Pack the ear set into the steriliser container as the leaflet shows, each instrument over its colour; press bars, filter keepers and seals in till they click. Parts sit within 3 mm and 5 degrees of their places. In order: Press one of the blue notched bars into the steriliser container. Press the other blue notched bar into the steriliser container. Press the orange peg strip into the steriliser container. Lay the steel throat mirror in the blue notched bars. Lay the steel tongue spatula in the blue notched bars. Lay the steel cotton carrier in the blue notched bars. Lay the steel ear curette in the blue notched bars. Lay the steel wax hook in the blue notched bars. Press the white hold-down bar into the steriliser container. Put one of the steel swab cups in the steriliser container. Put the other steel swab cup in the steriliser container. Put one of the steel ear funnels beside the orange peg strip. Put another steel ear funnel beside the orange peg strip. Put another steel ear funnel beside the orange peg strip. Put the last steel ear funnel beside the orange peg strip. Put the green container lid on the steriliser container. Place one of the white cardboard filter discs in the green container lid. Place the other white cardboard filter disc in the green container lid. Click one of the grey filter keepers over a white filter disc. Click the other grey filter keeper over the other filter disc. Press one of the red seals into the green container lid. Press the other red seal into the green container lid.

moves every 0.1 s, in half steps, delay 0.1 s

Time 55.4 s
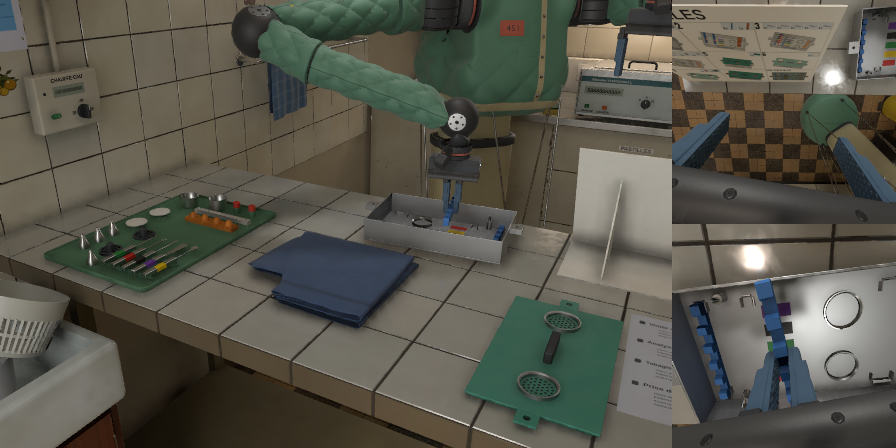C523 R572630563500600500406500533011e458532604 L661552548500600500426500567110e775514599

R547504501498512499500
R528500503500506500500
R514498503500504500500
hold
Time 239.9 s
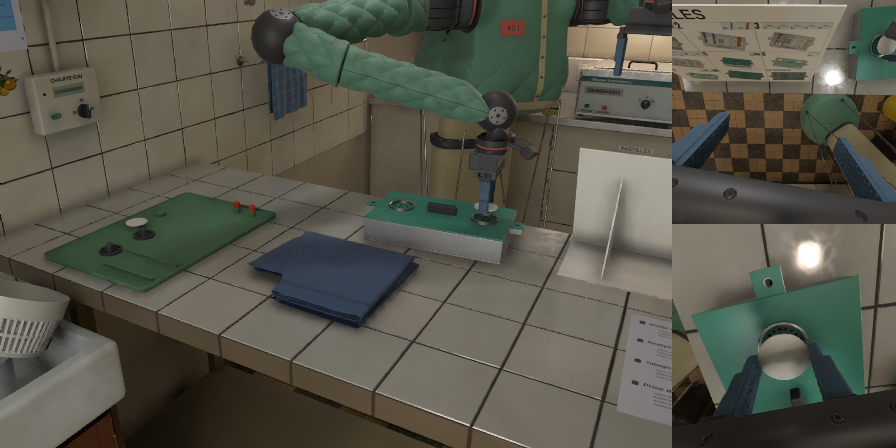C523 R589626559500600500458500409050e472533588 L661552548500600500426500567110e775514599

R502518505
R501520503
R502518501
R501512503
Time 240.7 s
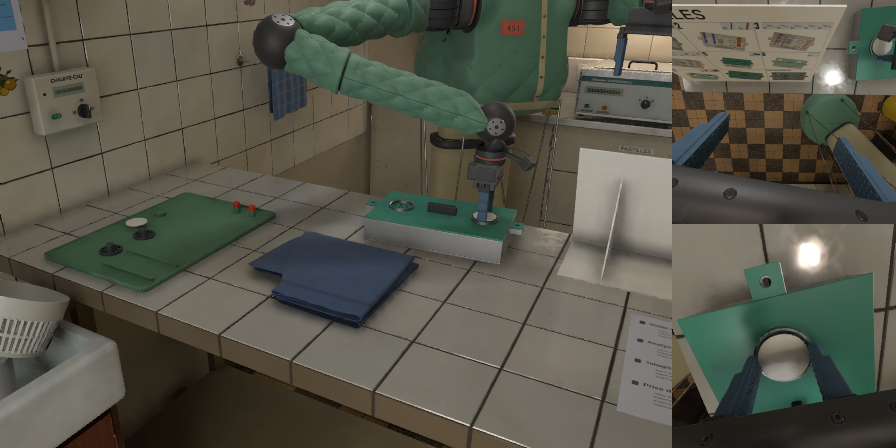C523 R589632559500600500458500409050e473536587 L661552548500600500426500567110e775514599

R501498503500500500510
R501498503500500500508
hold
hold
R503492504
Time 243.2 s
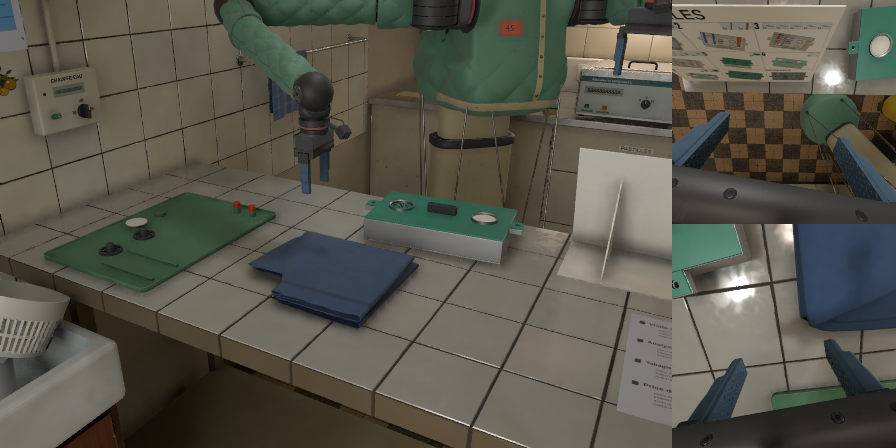C523 R488617571500600500458500409082e435523678 L661552548500600500426500567110e775514599

R373504516e501498546
R375506517e501498537
R372506518e501496525
R375508517e501498516
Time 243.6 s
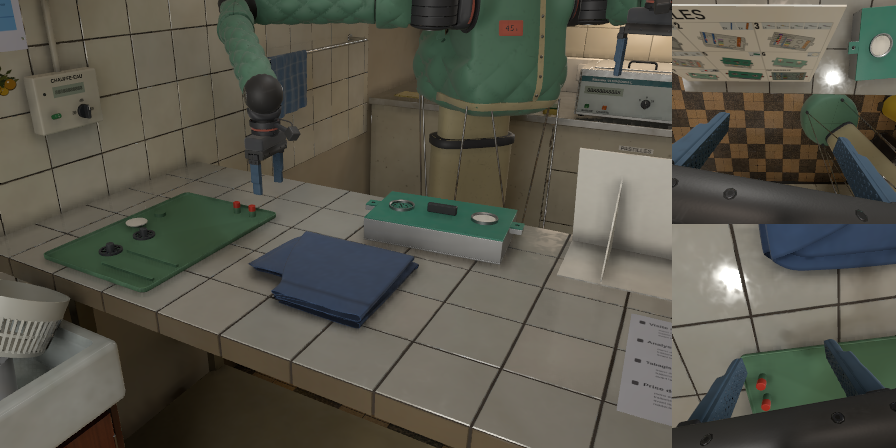C523 R461619574501600500458500409082e436523691 L661552548500600500426500567110e775514599

R372510518e500498509
R377512516e498500499
R375514517e497502492
R374516519e496504487
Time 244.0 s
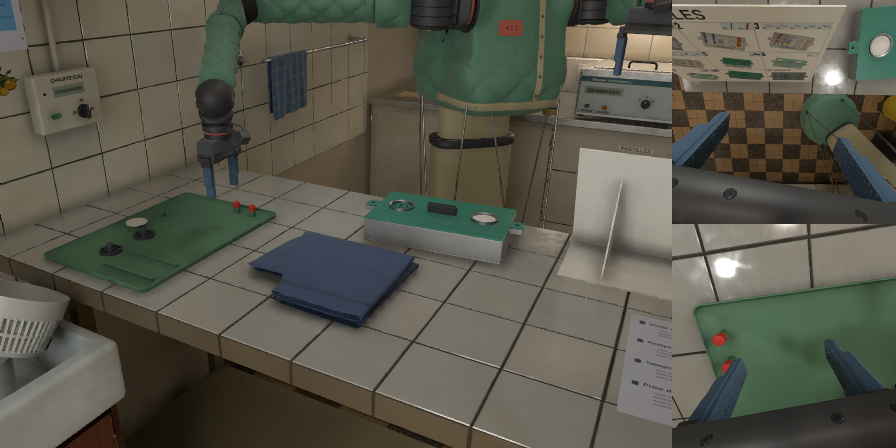C523 R433622577501600500458501409082e436522696 L661552548500600500426500567110e775514600

R374514519e497506480
R375516517
R377516516
R379514517
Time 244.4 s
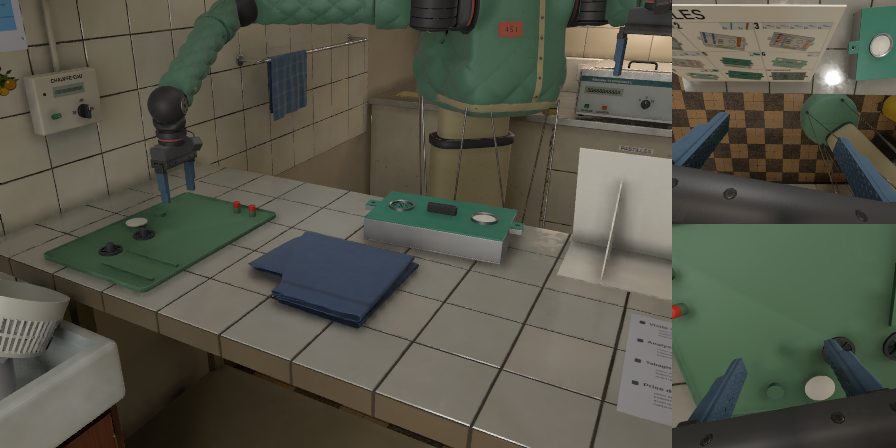C523 R405627581501600500458501409082e436523695 L661552548500600500426500567110e776515600

R389514515e496520455 Le491502491
R408518514e496524451
R437524508e497514449
R463528506
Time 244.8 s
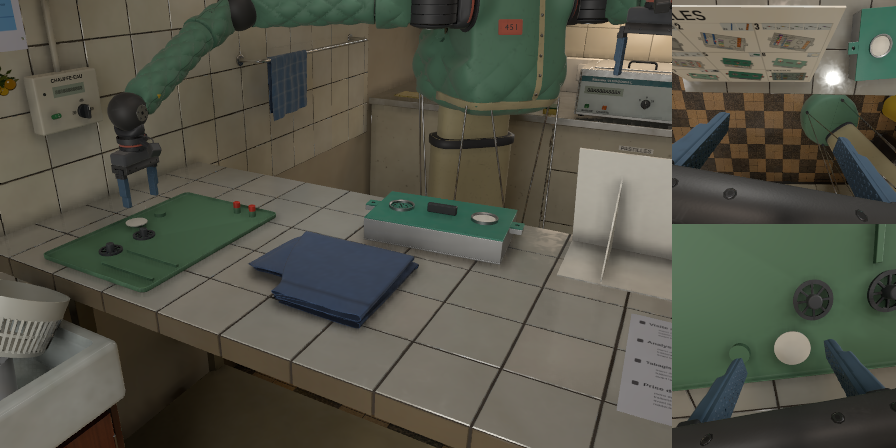C523 R383631583501600500458501409082e436525689 L661552548500600500426500567110e776514600

R485522503
R499512502
R503504504
hold
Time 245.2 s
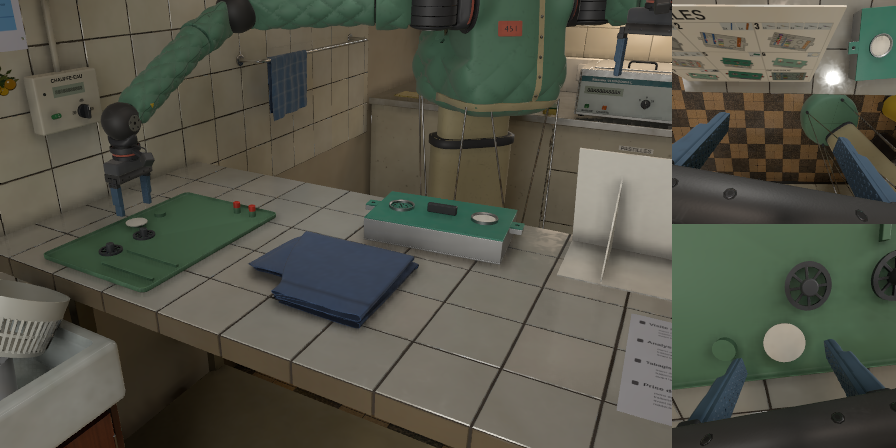C523 R379636584500600500458500409082e435526685 L661552548500600500426500567110e776515600

hold
hold
R501504503500500500480
R500512504
R499524506
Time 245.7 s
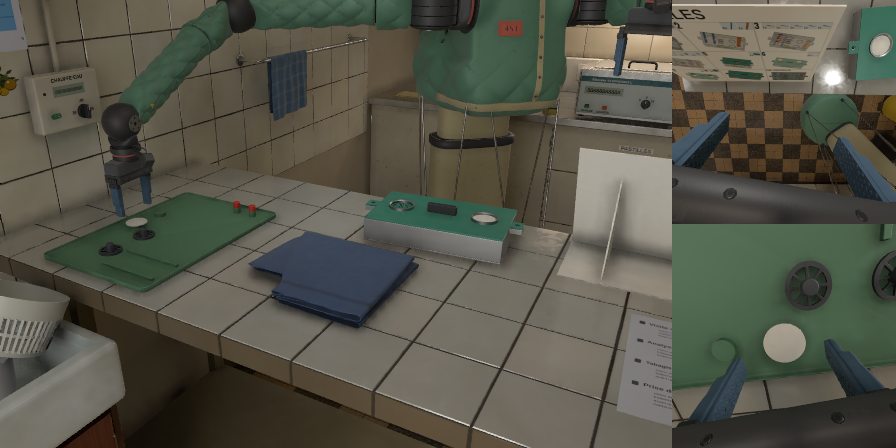C523 R379637584500600500458500409082e435526684 L661552548500600500426500567110e776515600

R500532509
R501532507
R502524505
R501516503
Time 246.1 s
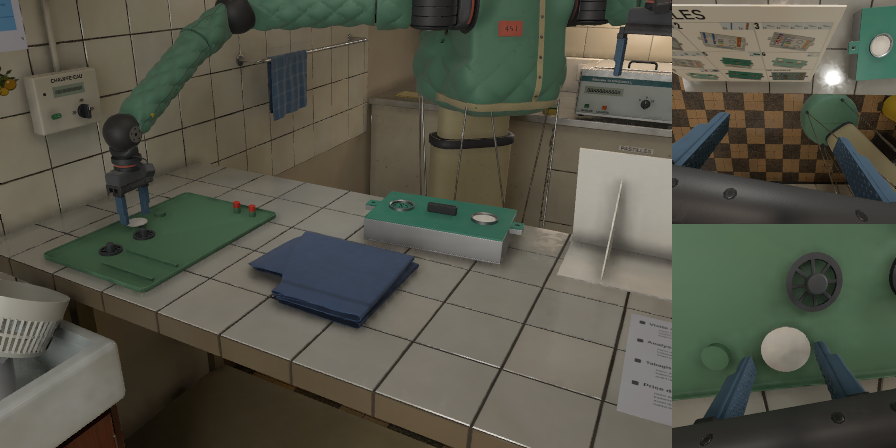C523 R379644585500600500458500409062e435527681 L661552548500600500426500567110e776515600

R503512504e502508474
R504504502e502508479
hold
hold
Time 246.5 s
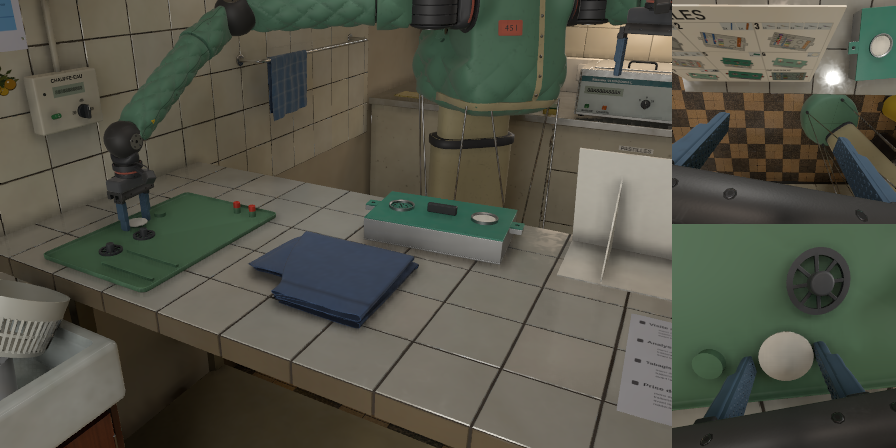C523 R378647585500600500458500409062e435528679 L661552548500600500426500567110e776515600

hold
R503496504500500500460
R503496504500500500460
R501496503500500500460
R501496503500500500460
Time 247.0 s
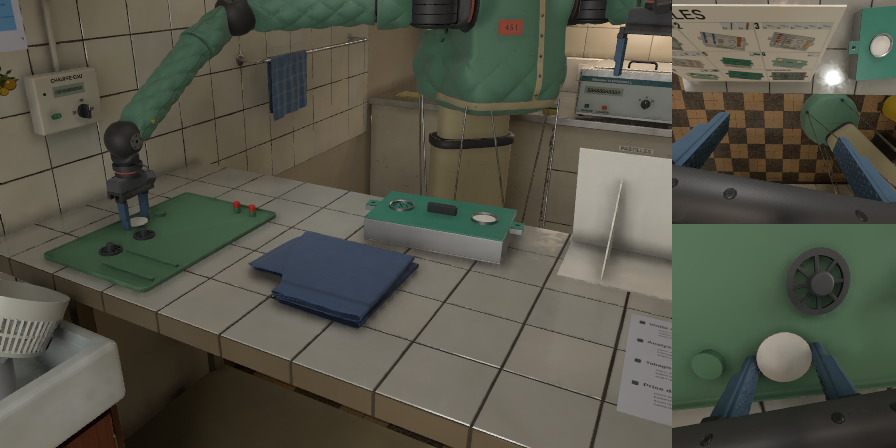C523 R378647585500600500458500409051e435528679 L661552548500600500426500567110e776515600

R504498502500500500490
R504498502500500500490
R504498502500500500490
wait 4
R503486504
R503472504
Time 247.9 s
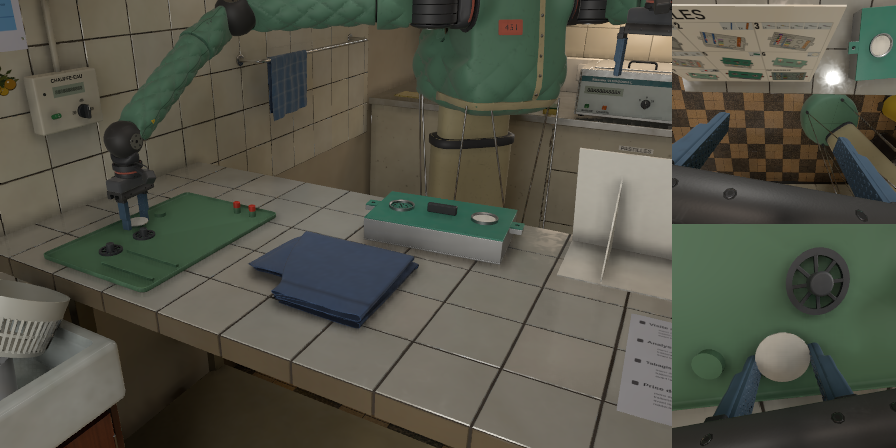C523 R378647585500600500458500409050e435528679 L661552548500600500426500567110e776515600

R503450504
R504430505
R507416504e501494521
R514410503e500500522
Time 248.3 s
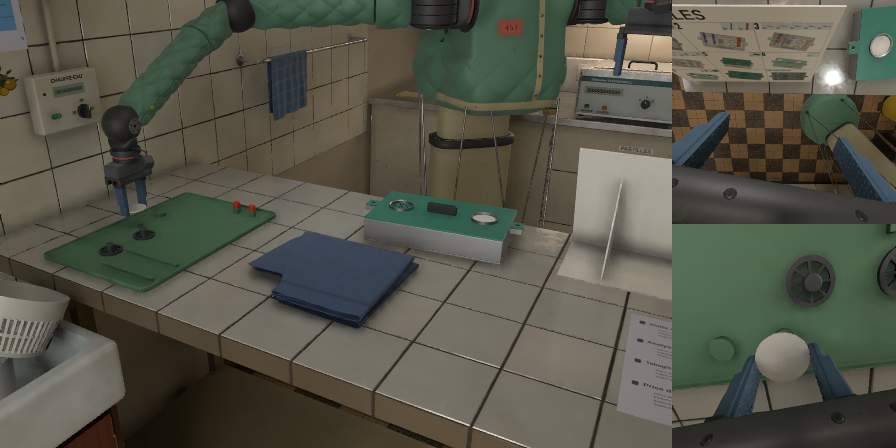C523 R379636585500600500458500409050e435526684 L661552548500600500426500567110e776515600

R530418502e502498521 Le488496492
R552428500
R582448497
R608468499e504492527
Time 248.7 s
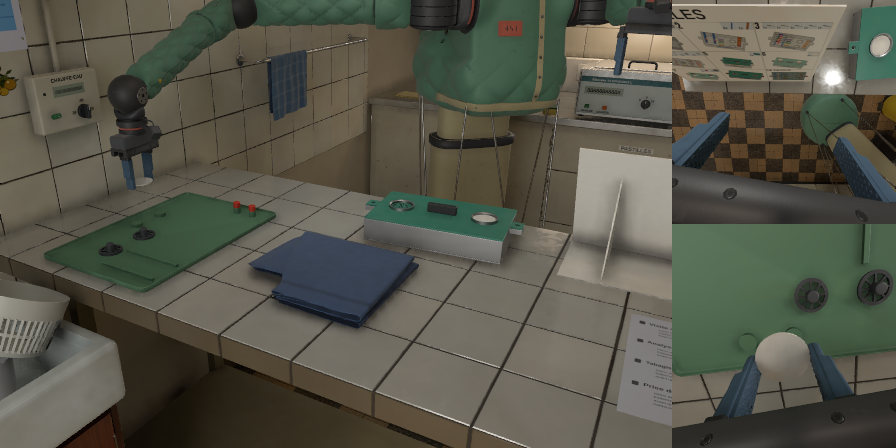C523 R387619585500600500458500409050e436524694 L661552548500600500426500567110e776514600

R624484498e502498521
R629492498e502498514
R631498499e502498505
R629498498e501496498
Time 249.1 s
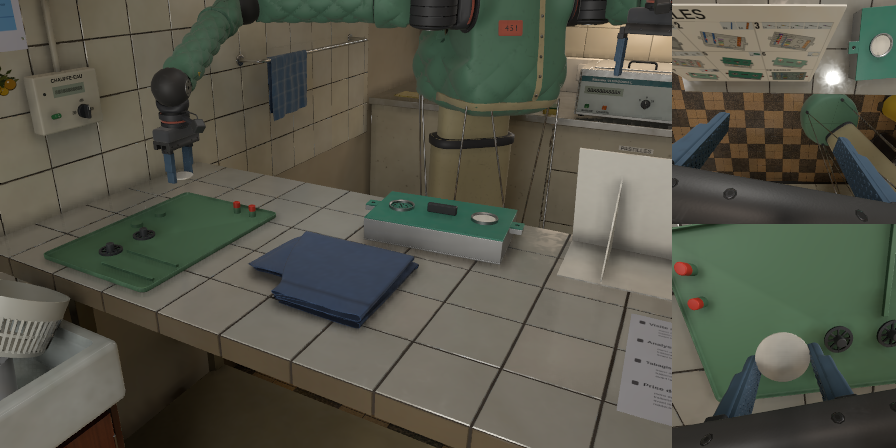C523 R413617584499600500458500409050e437522702 L661552548500600500426500567110e776514600

R632500498e498494490
R631500499e497500485
R629498498e497500480
R633500498e494502472
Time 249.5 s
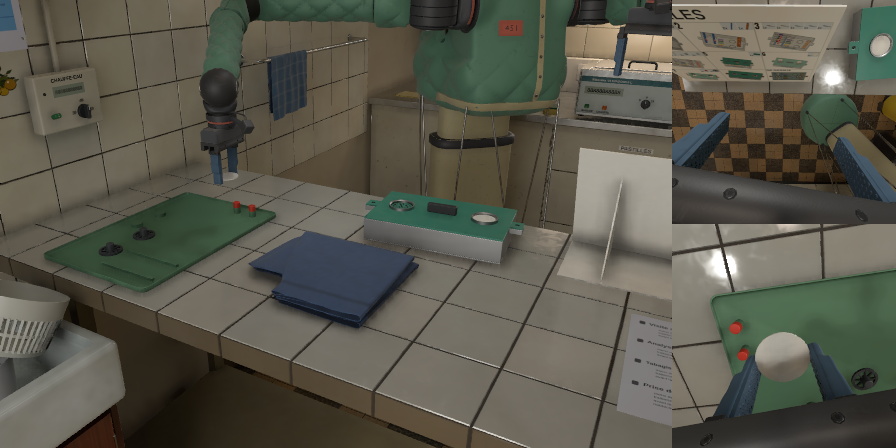C523 R441617583499600500458500409050e438521704 L661552548500600500426500567110e776514600

R633502498e494504463
R632502498e492502453
R631504499e492506446
R632504498e492504437
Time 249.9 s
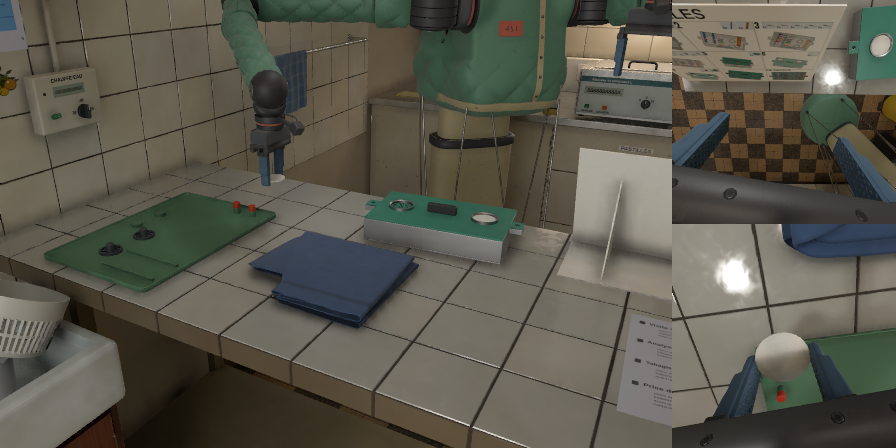C523 R469618582499600500458500409050e437521699 L661552548500600500426500567110e775514600

R629506498e493504427
R628508500e493506418
R631508499e498508407
R632508498e499510396
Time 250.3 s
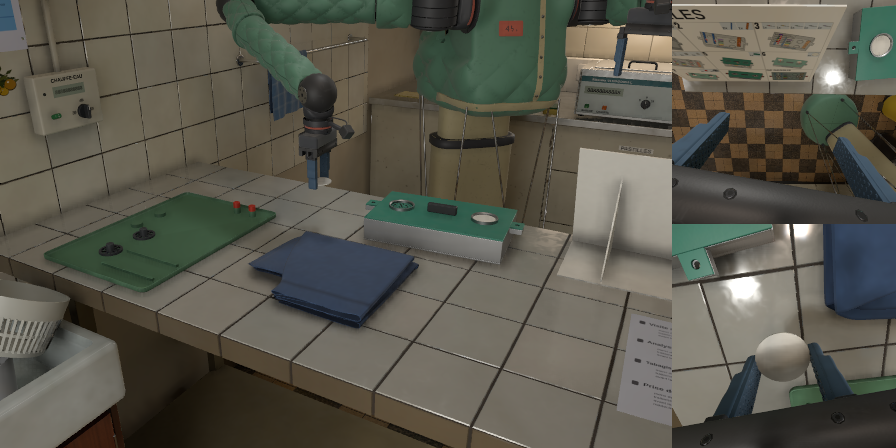C523 R497620582500600500458500409050e436522686 L661552548500600500426500567110e775514599

R627510498e504512387
R629512498e509514377
R616510501
R607510501
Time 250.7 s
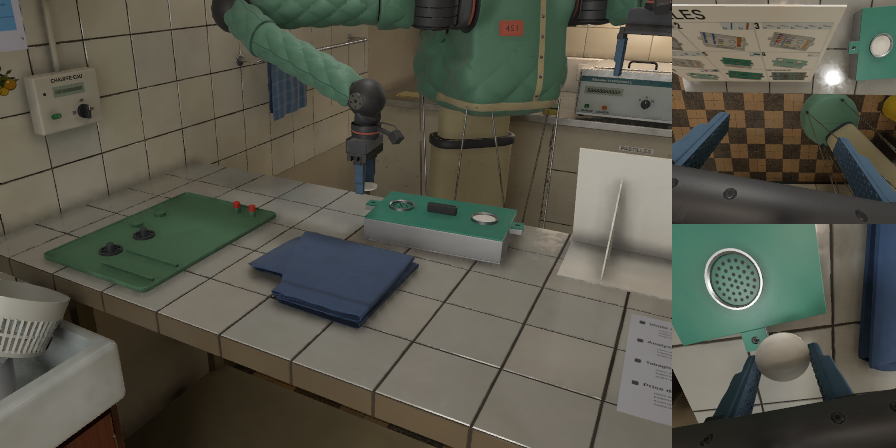C523 R524623581500600500458500409050e436525664 L661552548500600500426500567110e775514599

R585506501
R567504501
R546502503
R528500503498500499500
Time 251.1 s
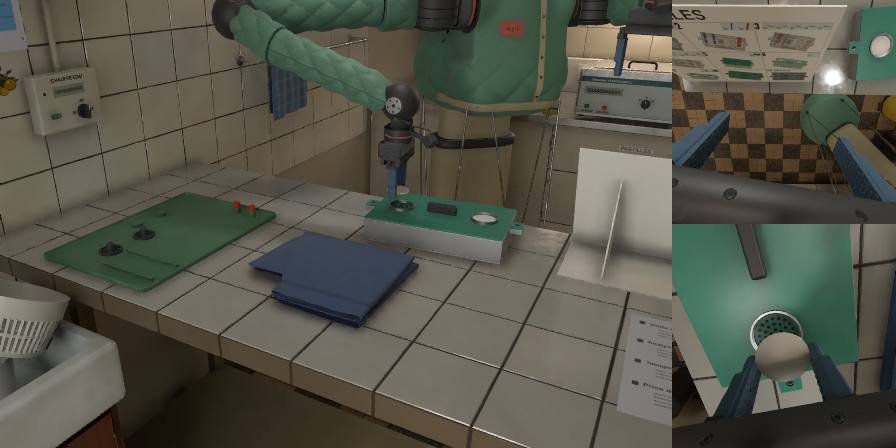C523 R541625580500600500458500409050e440527644 L661552548500600500426500567110e775514599

R513498502
hold
hold
hold
R510498498
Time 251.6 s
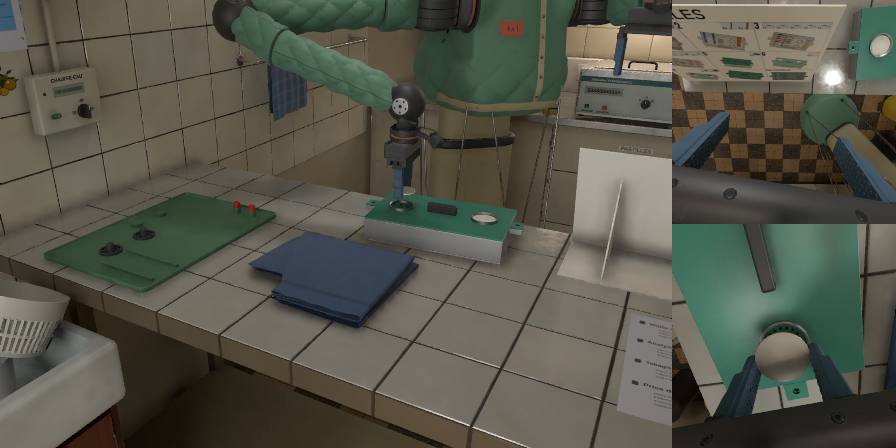C523 R543625580500600500458500409050e441527641 L661552548500600500426500567110e775514599

R520498492
R537496485
R554496478
R568496472e538506403
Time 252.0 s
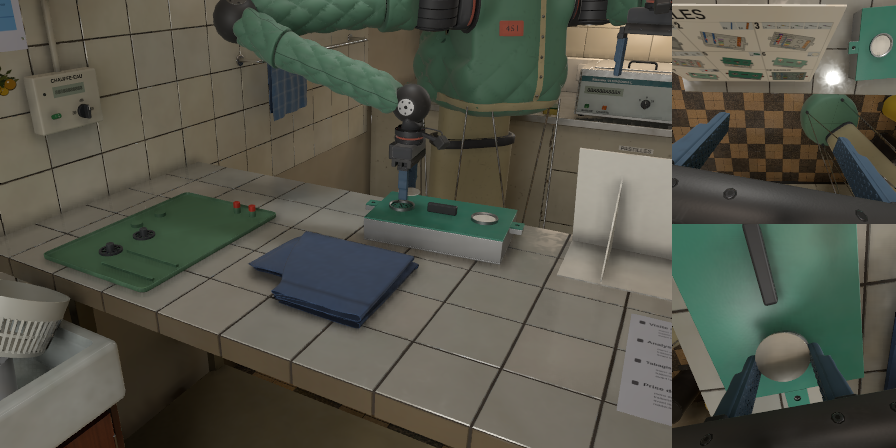C523 R547625578500600500458500409050e443528635 L661552548500600500426500567110e775514599

R571498471
R565498475
R549502483
R529510492
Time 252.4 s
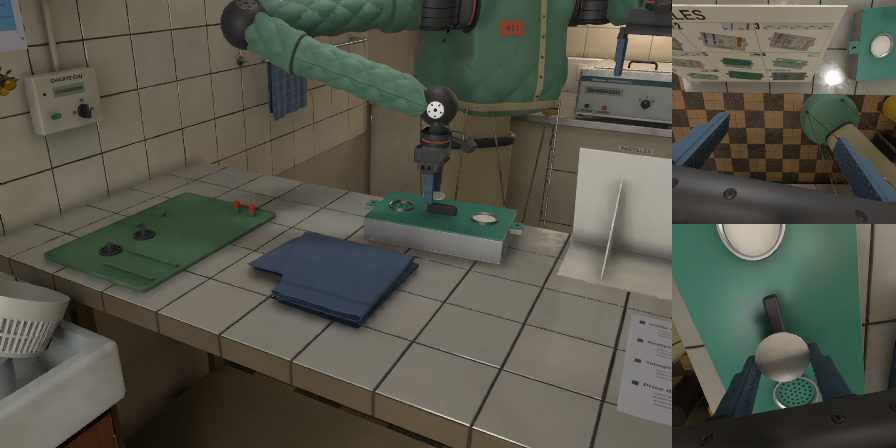C523 R562626572500600500458500409050e451530617 L661552548500600500426500567110e775514599

R509516500
R503516504
R501512503500500500510
R502506501500500500509
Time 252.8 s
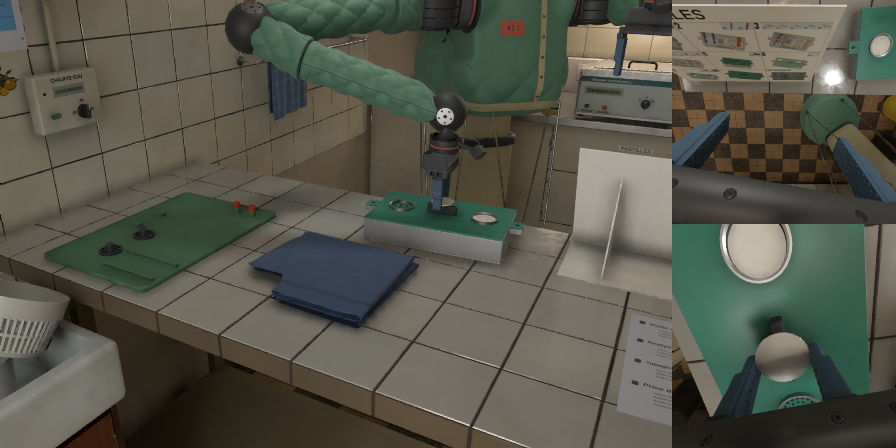C523 R565629570500600500458500409050e454531612 L661552548500600500426500567110e775513599

hold
hold
R501496503
R503492504
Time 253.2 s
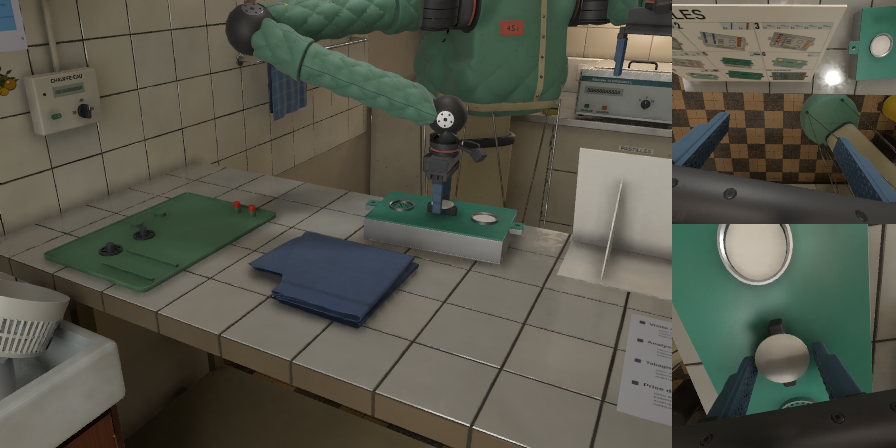C523 R565630570500600500458500409059e454532611 L661552548500600500426500567110e775513599

R504490502
R506488501
R507490499
R504492500
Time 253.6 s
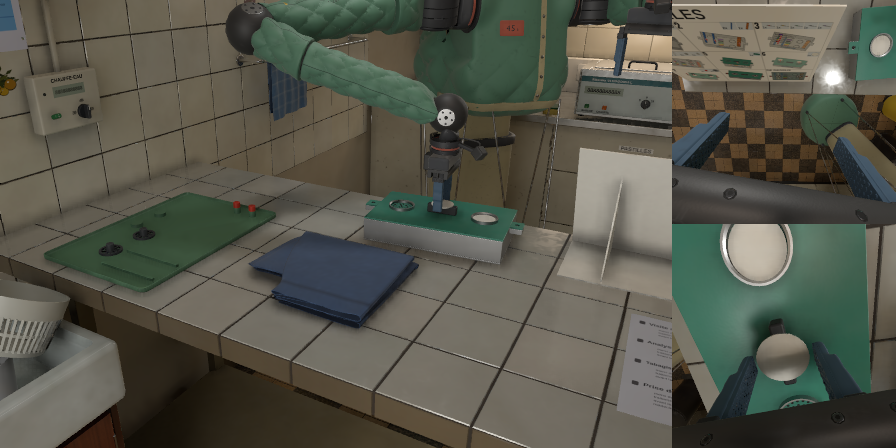C523 R566629570500600500458500409059e454532611 L661552548500600500426500567110e775513599

hold
hold
hold
R501498503500500500460
R503498504500500500460
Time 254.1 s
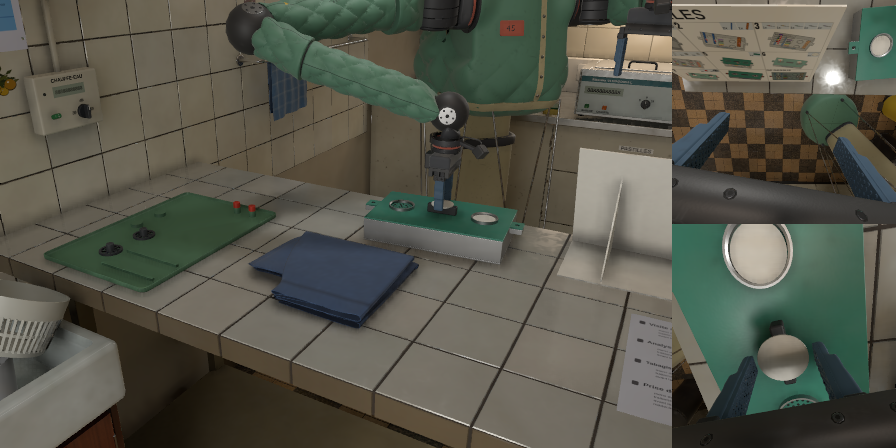C523 R566628570500600500458500409059e454531611 L661552548500600500426500567110e775513599

R503498504500500500460
R501496503500500500490
R501496503500500500490
R501498503499500502490
hold
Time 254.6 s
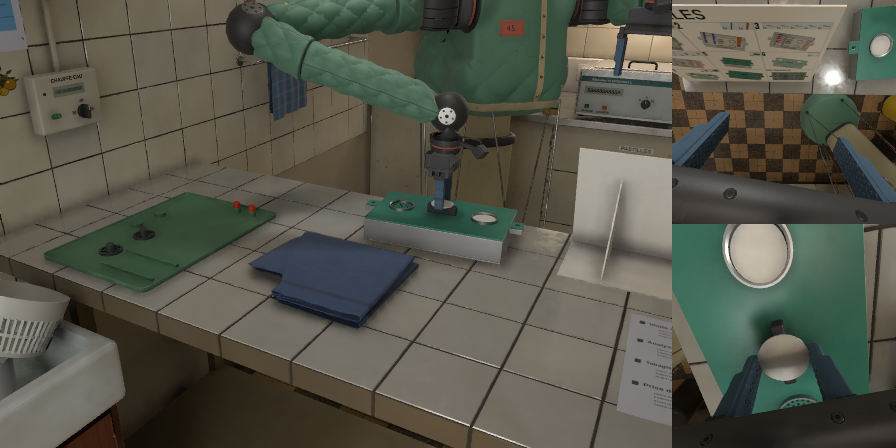C523 R566628570500600500458500409050e454531611 L661552548500600500426500567110e775513599

R503496504500500500500
hold
hold
R502498501
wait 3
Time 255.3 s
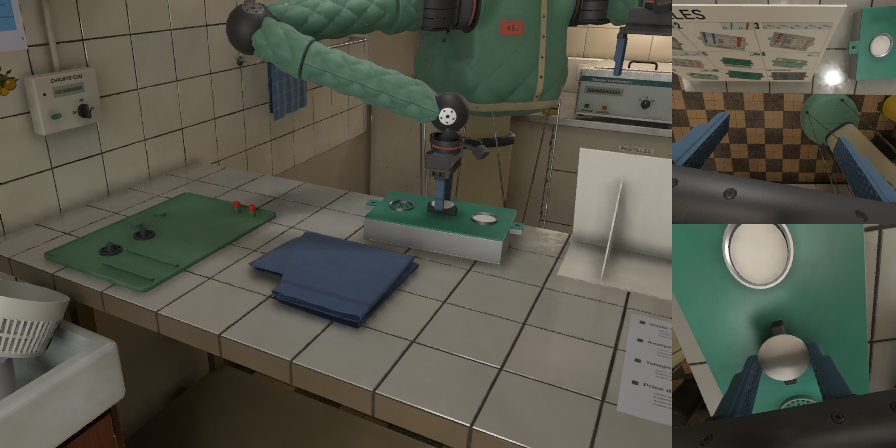C523 R566628570500600500458500409050e454532611 L661552548500600500426500567110e775513599

R500486504
R497476505
R480474512
R459478524
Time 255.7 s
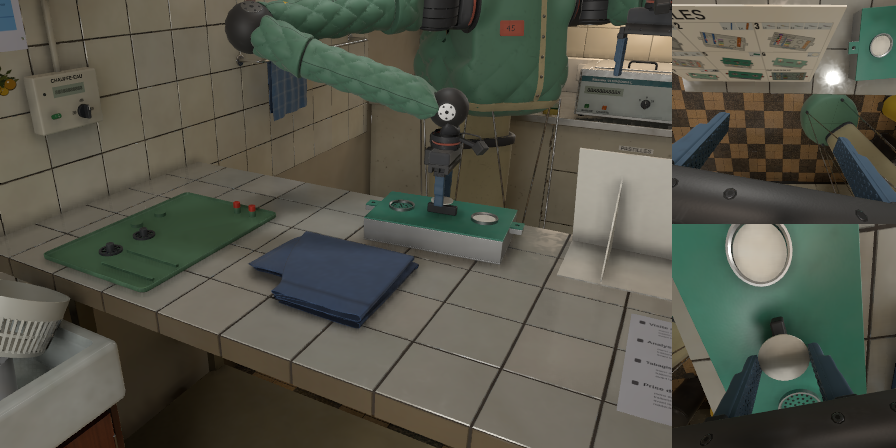C523 R565625570500600500458500409050e454531612 L661552548500600500426500567110e775513599

R438490533
R424502540
R430506536
R445504528
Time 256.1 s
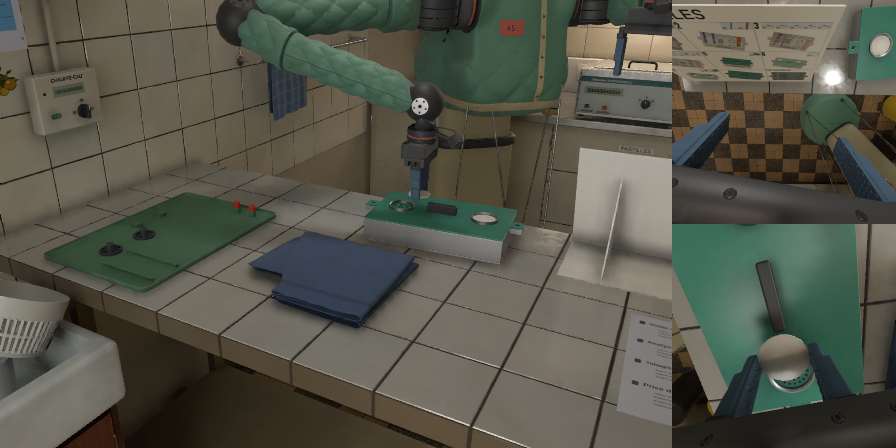C523 R551625577500600500458500409050e445529629 L661552549500600500426500567110e775513599

R464502518
R478502511
R490500506
hold
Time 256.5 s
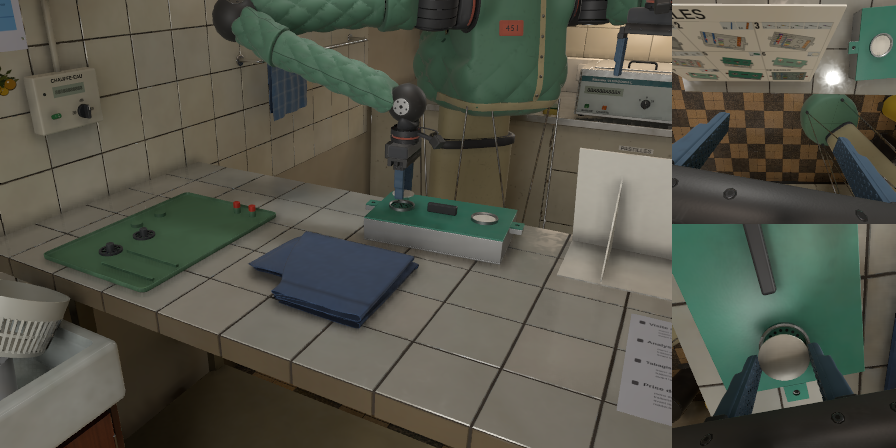C523 R544626580500600500458500409050e441527640 L661552548500600500426500567110e775514600

hold
hold
hold
R501504503
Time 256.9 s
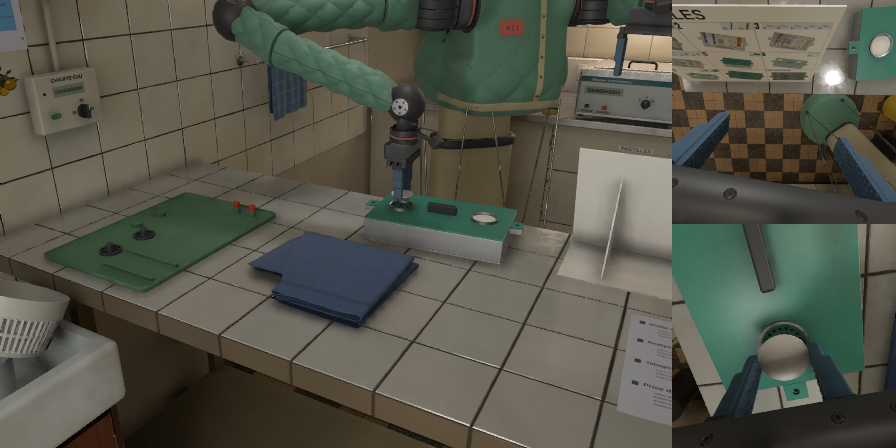C523 R543626580500600500458500409050e441527641 L661552548500600500426500567110e775514599

R501512503
R503520504
R503522504
R501518503
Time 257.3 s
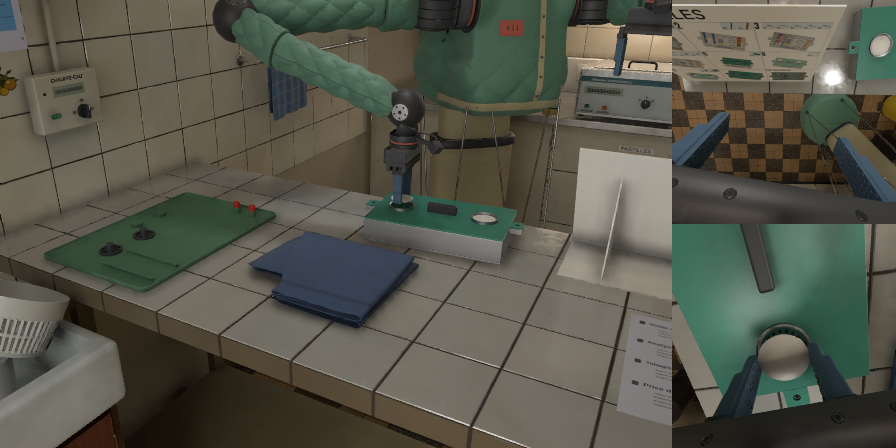C523 R543629580500600500458500409050e442528639 L661552548500600500426500567110e775514599

R501510503
R501504503
hold
hold
hold
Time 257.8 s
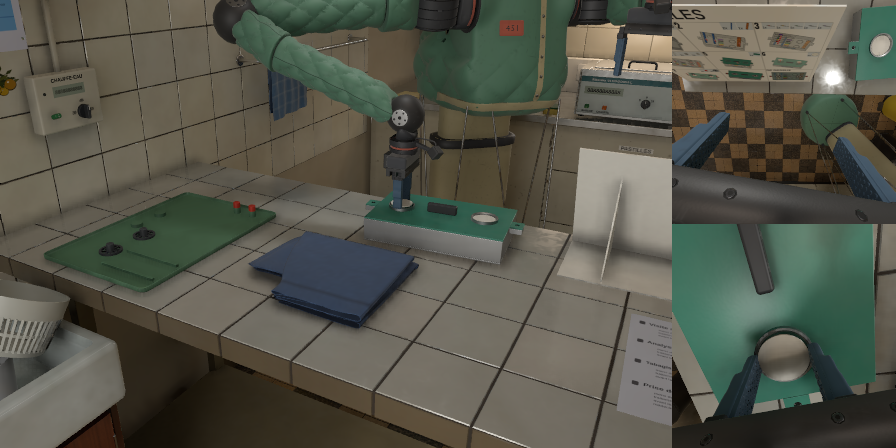C523 R543632580500600500458500409050e442528638 L661552548500600500426500567110e775513599

hold
hold
hold
R501500503
hold
hold
R501496503
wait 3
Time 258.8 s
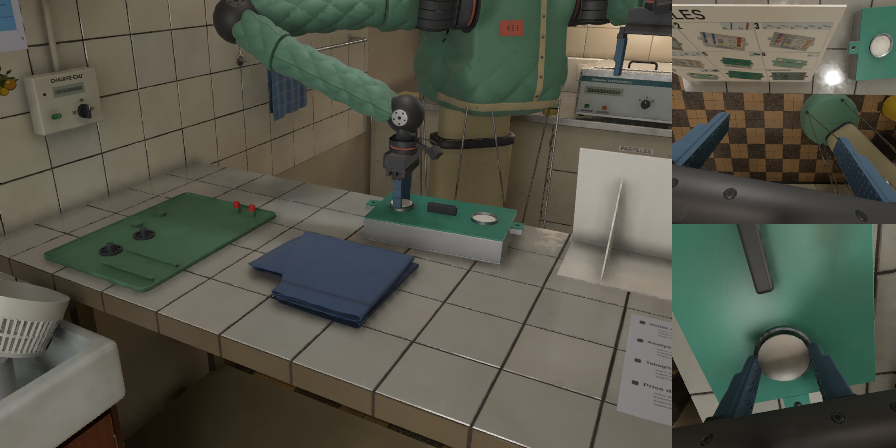C523 R543632580500600500458500409050e442528638 L661552548500600500426500567110e775514599

R503496504500500500510
R503498504500500500508
hold
hold
R502496501
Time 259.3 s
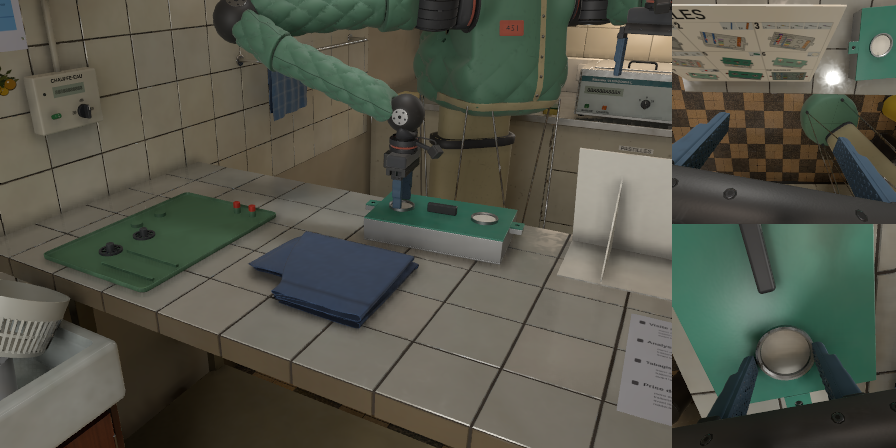C523 R543632580500600500458500409058e442528639 L661552548500600500426500567110e775513599

R502484501
R499470502
R494446504
R479434502500500500492
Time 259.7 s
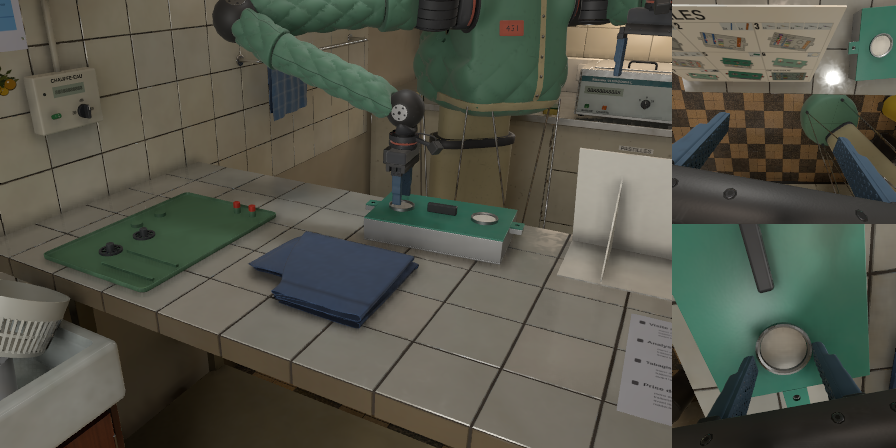C523 R543627580500600500458500409058e441528640 L661552548500600500426500567110e775514599

R445444499
R412462496
R386480494
R373494494e486488589
